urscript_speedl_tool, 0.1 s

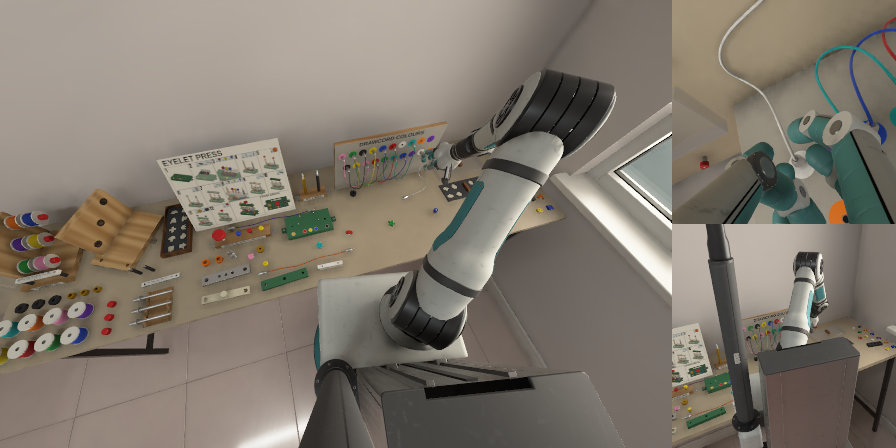R 387 689 664, -22 85 47, -38 -52 77, 37, tips 0 28 100, 17 -4 146, 15 21 147, -15 21 147, -16 -5 146. Base. Camera 837, 0 88 48, 100 0 0

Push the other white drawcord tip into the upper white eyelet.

speedl(in_tool([0.046, -0.058, 0.033, 0.33, 0.51, -1.04]), a=5)
rq_move(194)
set_thumb([0.000, 0.000, 0.000])
set_index([0.000, 0.000, 0.000])
set_middle([0.000, 0.000, 0.000])
set_ring([0.000, 0.000, 0.000])
set_little([0.000, 0.000, 0.000])
set_base([0.000, 0.000, 0.00])
